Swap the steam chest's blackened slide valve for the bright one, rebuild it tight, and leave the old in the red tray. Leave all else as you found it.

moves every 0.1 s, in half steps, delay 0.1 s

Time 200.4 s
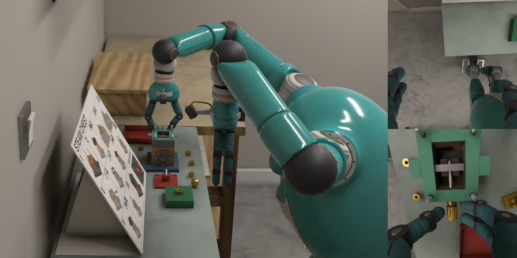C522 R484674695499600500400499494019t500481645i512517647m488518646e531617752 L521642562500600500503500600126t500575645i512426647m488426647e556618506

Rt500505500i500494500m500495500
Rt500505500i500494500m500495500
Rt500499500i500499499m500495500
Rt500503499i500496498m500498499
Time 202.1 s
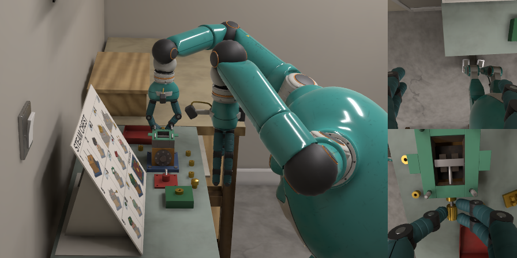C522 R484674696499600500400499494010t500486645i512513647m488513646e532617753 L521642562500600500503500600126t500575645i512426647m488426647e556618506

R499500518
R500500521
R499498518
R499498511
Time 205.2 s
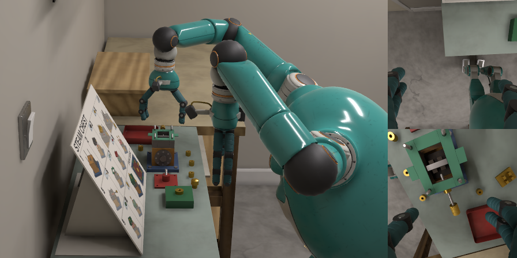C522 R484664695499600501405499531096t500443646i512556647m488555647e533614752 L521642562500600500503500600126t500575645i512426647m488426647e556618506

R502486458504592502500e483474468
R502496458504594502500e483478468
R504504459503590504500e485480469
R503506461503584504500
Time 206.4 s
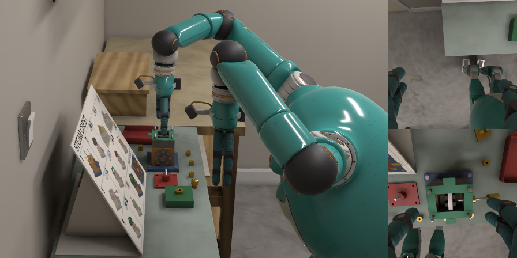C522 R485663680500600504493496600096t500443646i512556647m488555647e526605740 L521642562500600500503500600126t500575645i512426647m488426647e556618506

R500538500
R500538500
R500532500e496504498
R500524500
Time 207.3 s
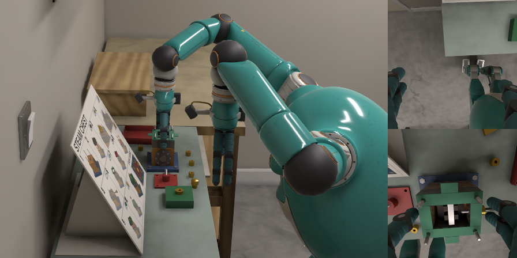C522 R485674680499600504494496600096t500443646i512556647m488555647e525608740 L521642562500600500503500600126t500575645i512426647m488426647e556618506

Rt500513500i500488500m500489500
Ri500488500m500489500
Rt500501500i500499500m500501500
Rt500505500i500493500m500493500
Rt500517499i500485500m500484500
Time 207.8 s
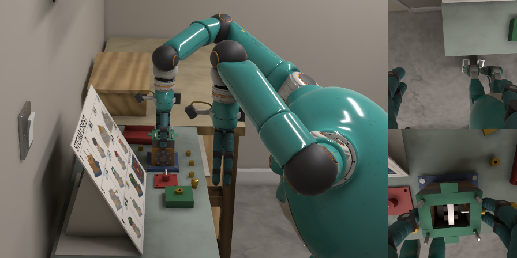C522 R485674680499600504494496600082t500450646i512549646m488550647e525608740 L521642562500600500503500600126t500575645i512426647m488426647e556618506

Rt500526497i500478498m500477498
Rt500526497
Rt500530495i500479497m500474496
Rm500474497
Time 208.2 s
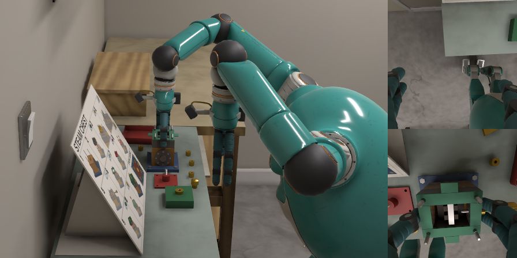C522 R485674680499600504494496600076t500452646i512544646m488547647e525608740 L521642562500600500503500600126t500575645i512426647m488426647e556618506

R500498500t500530495i500479497m500476497
R498490499i500478497m500479498
R498484499
R500478500
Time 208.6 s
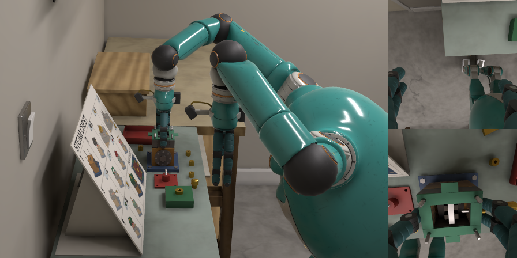C522 R485673680500600504494496600074t500453646i512544646m488544646e525608740 L520642562500600500503500600126t500575645i512426647m488426647e556618506

R500478500
R500478500
R500474500
R500474500
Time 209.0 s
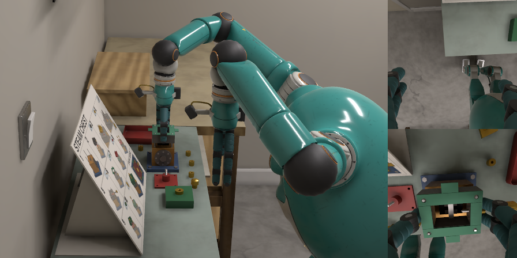C522 R485669680499600504494496600074t500452646i512544646m488544647e525607740 L520642562500600500503500600126t500575645i512426647m488426647e556618506

R498478499
R498480499
R500480500
R500480500
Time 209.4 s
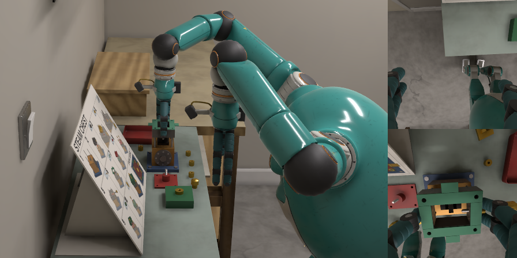C522 R485665680499600504494496600074t500453646i512544647m488544647e526606740 L521642562500600500503500600126t500575645i512426647m488426647e556618506

R498480499
R498480499
R501480503
R504484509
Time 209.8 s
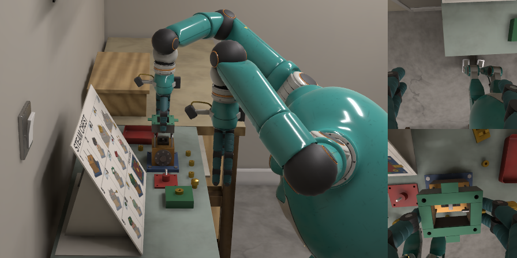C522 R485662680499600504494496600074t500453646i512544647m488544647e526605740 L520642562500600500503500600126t500575645i512426647m488426647e556618506

R506488526
R508494552
R512498575
R518500589e551514557
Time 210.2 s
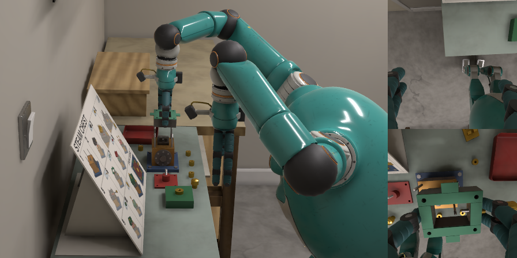C522 R486660688499600504494496600074t500453646i512544647m488544647e530606744 L520642561500600500503500600126t500575645i512426647m488426647e556618506

R518504585e551514553
R516510568e542516541
R514528553501498498500
R516550550
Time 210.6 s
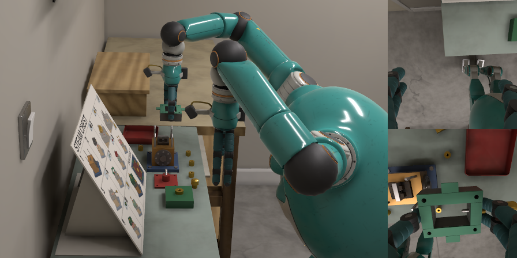C522 R490663705499600504494496600074t500453646i512544647m488544647e541609756 L521642562500600500503500600126t500575645i512426647m488426647e556618506

R521568550
R524578547
R523578537
R519568524
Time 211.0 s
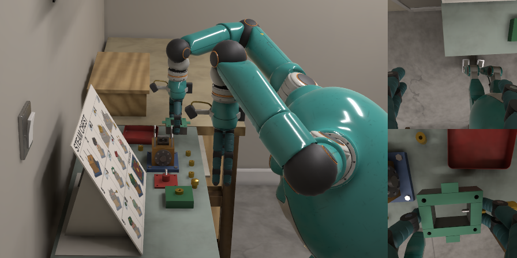C522 R494679716499600504493496600074t500453646i512544647m488544647e548617763 L521642562500600500503500600126t500575645i512426647m488426647e556618506

R512550511
R505528503
R503514499
R500506500
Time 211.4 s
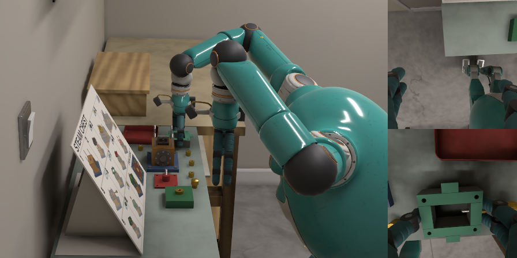C522 R496690718499600504493496600074t500453646i512544647m488544647e550621766 L520642562500600500503500600126t500575645i512426647m488426647e556618506

R500504500
hold
hold
R500504500t500522497i500483498m500484498
Rt500508500i500494500m500494500
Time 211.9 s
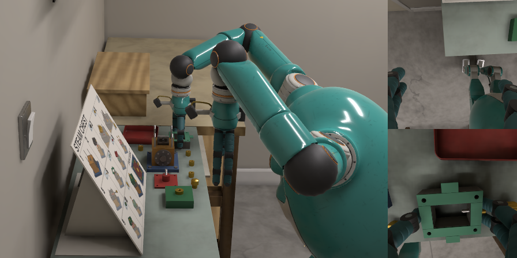C522 R496690718499600505493495600074t500453646i512544646m488544646e550621766 L521642562500600500503500600126t500575645i512426647m488426647e556618506

Rt500499500i500501500m500501500
Rt500498500i500502500m500502500
Rt500497500i500503500m500503500
Rt500496500i500504500m500504500
Rt500491500i500512500m500512500
Rt500494500i500513500m500513500
Ri500514500m500514500
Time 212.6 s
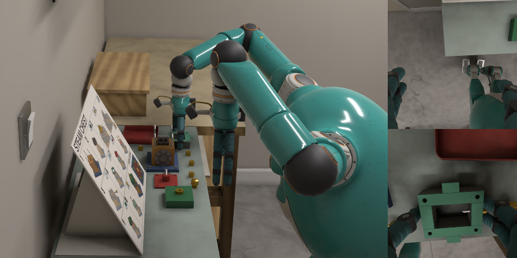C522 R496690718499600505493495600084t500447646i512547646m488548646e550621766 L521642561500600500503500600126t500575645i512426647m488426647e556618506

Rm500505500
Ri500499500m500499500
R500500500i500496500m500496500
R500498500
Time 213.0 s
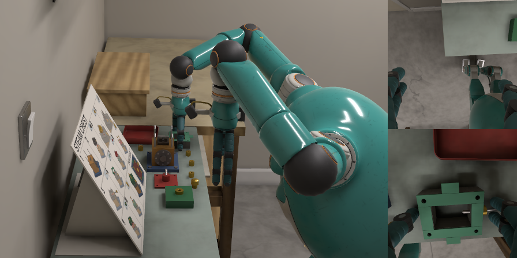C522 R496691718499600504493496600099t500443646i512560647m488560647e550621766 L521642562500600500503500600126t500575645i512426647m488426647e556618506

R500488500e502488496
R500476500e504488497
R498470499
R500474500
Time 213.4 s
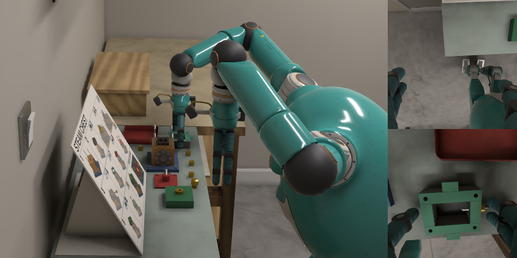C522 R496688718499600504493496600096t500443646i512557647m488557646e550619766 L521642562500600500503500600126t500575645i512426647m488426647e556618506

hold
R500496500
hold
hold
R498490492498486499500t500502500i500496500m500496500
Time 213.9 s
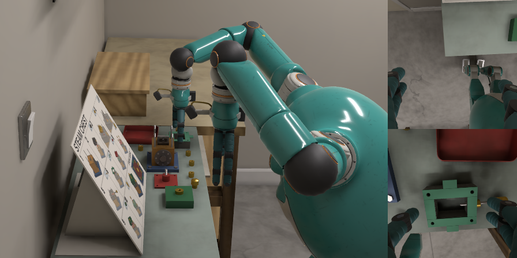C522 R496685718499600504493496600096t500443646i512557647m488557647e551619766 L521642562500600500503500600126t500575645i512426647m488426647e556618506

R494478481496472498500t500510500i500488500m500488500
R490466465492454498500i500488500m500488500
R486458454488436501500t500509500i500488500m500488500
R483452443487422502500t500505500i500488500m500488500
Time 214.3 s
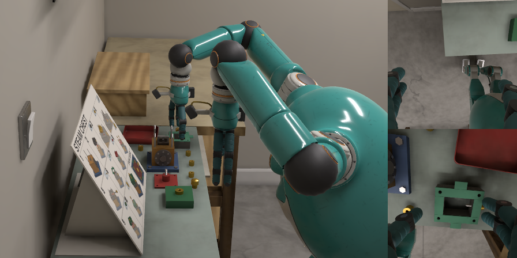C522 R495680714500600501473499596080t500450646i512547647m488547646e549618764 L521642562500600500503500600126t500575645i512426647m488426647e556618506

R482448438486412504500t500505500i500488500m500488500e472480476
R482446436485408506500t500506500i500488500m500488500e472480476
R482448436484410509500t500507500i500495500m500495500e472484476
R482456436484410512500t500511500i500496500m500496500
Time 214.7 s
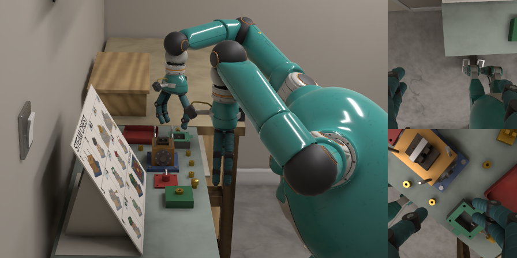C522 R491669700499600491420505560060t500457646i512534647m488534647e543614760 L521642562500600500503500600126t500575645i512426647m488426647e556618506

R480464437485410515500t500502500
R482482440487418516500t500510498i500490498m500490498
R486500449488428514500t500505500i500499500m500499500
R490508463492448511500t500511498i500493499m500493499
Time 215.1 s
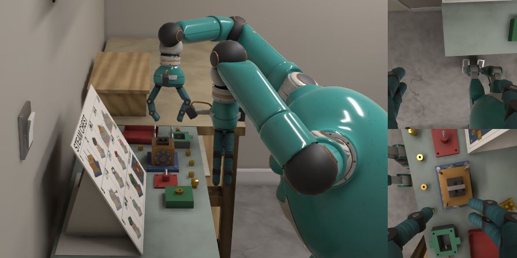C522 R487661686499598480400498498047t500465645i512529646m488529646e536613754 L521642562500600500503500600126t500575645i512426647m488426647e556618506

R495510477493466508500t500501501i500503501m500503501e490502493
R497508489497484505500
R499502497499496502500t500497501
R500500500
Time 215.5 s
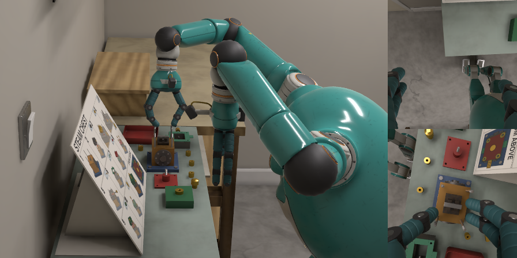C522 R486663680499597475405491470039t500471645i512527646m488527646e533614753 L521642562500600500503500600126t500575645i512426647m488426647e556618506

hold
R500502500i500501500m500501500
R501512498
R499526497499502502500
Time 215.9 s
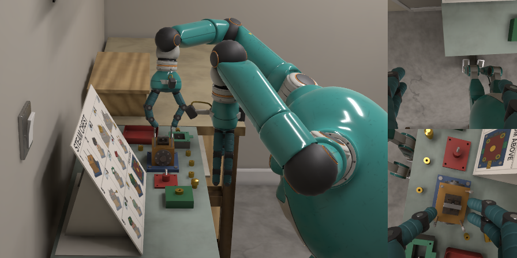C522 R486663680499597475405491470042t500470646i512529647m488529647e533614753 L521642562500600500503500600126t500575645i512426647m488426647e556618506

R500534496
R501534494
R501528494
R500520496
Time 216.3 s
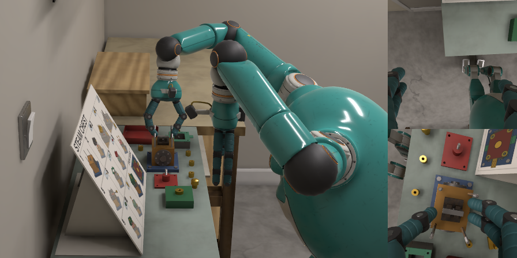C522 R486670679498597475405490471043t500470646i512529647m488529647e532616753 L521642562500600500503500600126t500575645i512426647m488426647e556618506

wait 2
R501502498
hold
Rt500504500i500496500m500496500
R499500497500500500500t500505500m500495500
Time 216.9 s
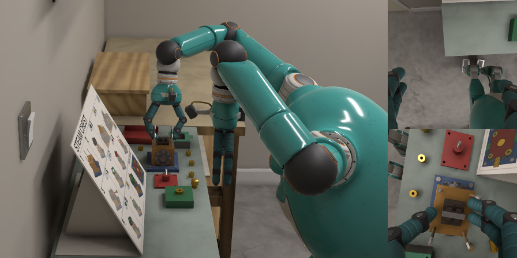C522 R486672679498597475405490471042t500470646i512529646m488529647e532617753 L521642562500600500503500600126t500575645i512426647m488426647e556618506

Rt500505500i500495500m500495500
Rt500505500i500496500m500495500
Rt500504500i500496500m500495500
Rt500503499i500498500m500498500
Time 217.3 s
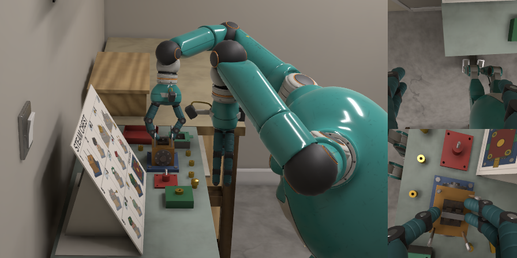C522 R485672679498597474405490472032t500475646i512524646m488524647e532617753 L521642562500600500503500600126t500575645i512426647m488426647e556618506

Rt500506498i500497499m500496499
Rt500504499i500499500m500497499
Ri500498500m500496499
hold
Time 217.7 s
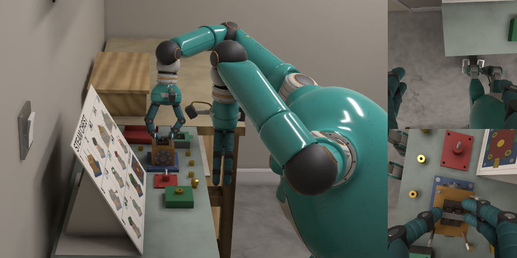C522 R486672678498597474405490471027t500478645i512521646m488523647e532617753 L521642562500600500503500600126t500575645i512426647m488426647e556618506

R500498500m500495499
R500494500t500503499
R500488500
R500486500
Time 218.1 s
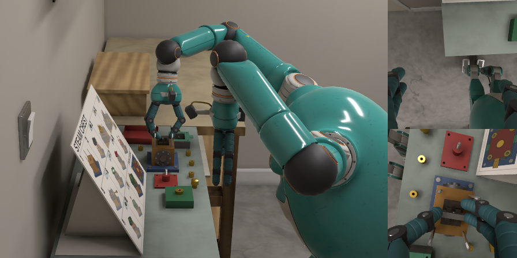C522 R486671679498597475405490471026t500478645i512520646m488523647e532617753 L521642562500600500503500600126t500575645i512426647m488426647e556618506

R500484500
R500476500
R497466501
R493468501500498500500
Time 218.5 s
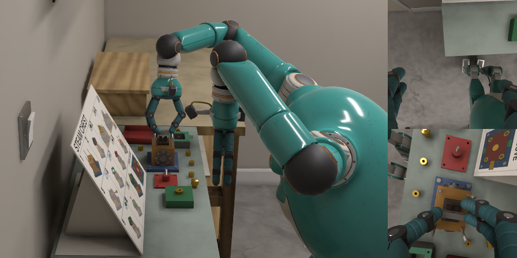C522 R486667679498597474405490471026t500478645i512520646m488523647e532616753 L521642562500600500503500600126t500575645i512426647m488426647e556618506

R486476501500492500500
R464488503500480500500e480494478
R442498507503468499500
R430508507503460499500
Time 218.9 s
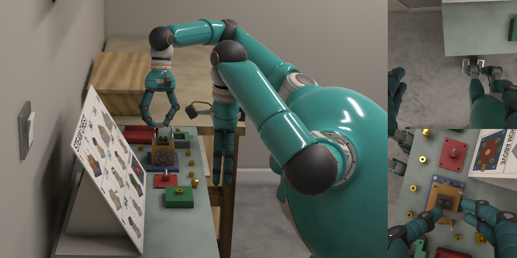C522 R480662679501597475408490461026t500478645i512520646m488523647e530615750 L521642562500600500503500600126t500575645i512426647m488426647e556618506

R425518507503458499500
R437540507502464501500t500504499i500499499m500494498
R453564506500472500500
R463580505500478500500i500499500e474536481
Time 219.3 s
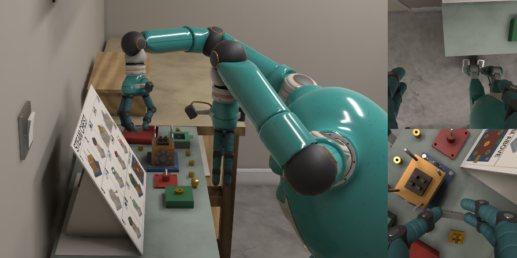C522 R466669681508597477423492437026t500478645i512519646m488523647e520619741 L520642562500600500503500600126t500575645i512426647m488426647e556618506

R467586502499482502500m500495499e476536482
R476576503499486502500e480534487
R485562503500490500500t500503499
R493538501
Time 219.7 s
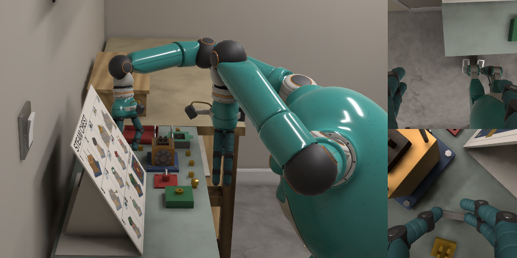C522 R459686681512597478432492427026t500478645i512519646m488523647e514627737 L520642562500600500503500600126t500575645i512426647m488426647e556618506

R500522500
R500510500
R500508500
R500506500
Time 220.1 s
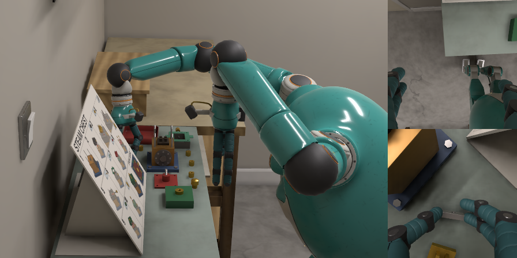C522 R459690682512597478433492427026t500478645i512519646m488523647e513630737 L521642562500600500503500600126t500575645i512426647m488426647e557618506

hold
Rt500504499m500494498
Rt500505499i500499499m500493498
Rt500504500i500499500m500495499
Rt500501500m500498500
Rt500499500i500502501m500501501
Rt500497500i500503500m500502500
Rt500496500i500505500m500503500
Rt500495500i500505500m500504499
